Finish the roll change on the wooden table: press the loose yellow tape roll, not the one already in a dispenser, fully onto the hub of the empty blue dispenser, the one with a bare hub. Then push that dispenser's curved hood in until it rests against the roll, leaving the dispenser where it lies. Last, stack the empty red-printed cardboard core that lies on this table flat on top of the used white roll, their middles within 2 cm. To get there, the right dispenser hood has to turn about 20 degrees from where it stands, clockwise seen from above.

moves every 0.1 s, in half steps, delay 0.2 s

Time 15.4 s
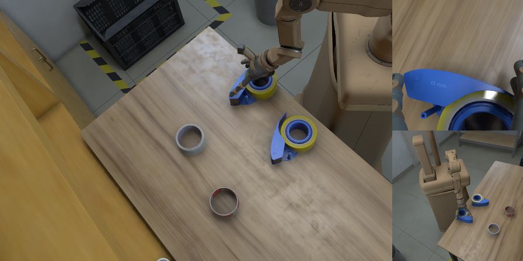C567 R488753390436577510536518592106t500436622i510563624m490563623e526657384

R492478499t500505500i500495499m500495500
R483460494502496502500i500495500
R471464467504486504500
R462474436506474505500t500503501m500498501
R461486415505468507500t500510503i500493502m500492502
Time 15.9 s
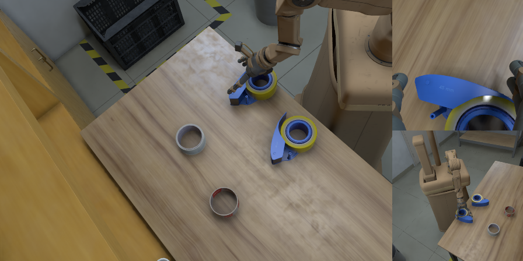C567 R484747387435576507531517594102t500441622i510558624m490558623e527651382

R463494408505468507500t500501500i500499500m500498500
R470498404505468507500t500507501i500494501m500493501
R474500403505466509500t500495498i500502499m500504499
R480500401505466509500m500504499
R486500400503468508500
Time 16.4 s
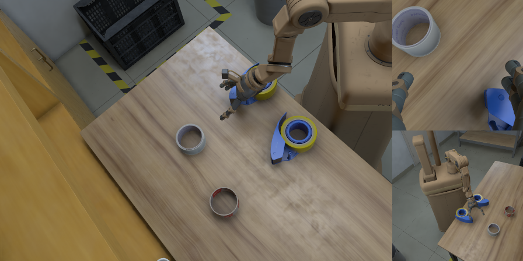C567 R475745362431571491500512599091t500447624i510553624m490553624e527653368

R491502398503468508500i500502499
R495502399503470508500
R502504400503470508500
R506504400503470508500
R510504403501472508500
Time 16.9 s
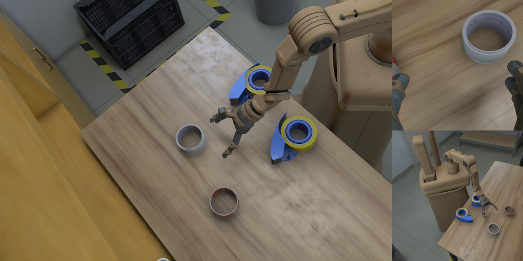C567 R473745334430567474471507595100t500442622i510557623m490557623e529657355

R516506407501472506500
R520508410501472506500
R521508416501474506500
R519506430501480506500
R516506447499484506500
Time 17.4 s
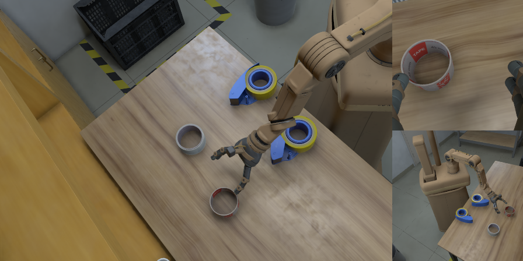C567 R477747308435563458447502585101t500442622i510557623m490557623e534663344

R509506471
R503502490
hold
hold
hold
hold
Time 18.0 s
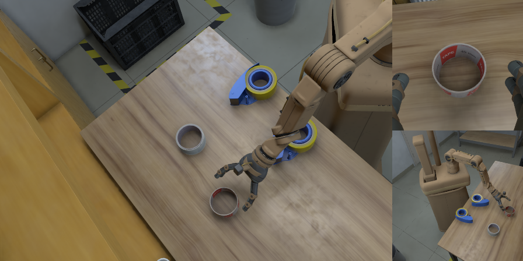C567 R480747300436561453441501581101t500442622i510557623m490557623e536665342

hold
R500502502
hold
R500500500
hold
R498502498
R489520491
R478538484
R474550479
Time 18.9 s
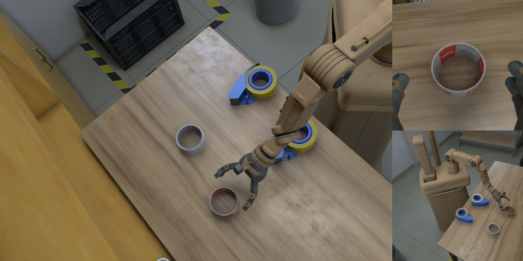C567 R479748300436561453441501581101t500442622i510557623m490557623e535668342

R472554481
R478546484
R485536488
R493520493
hold
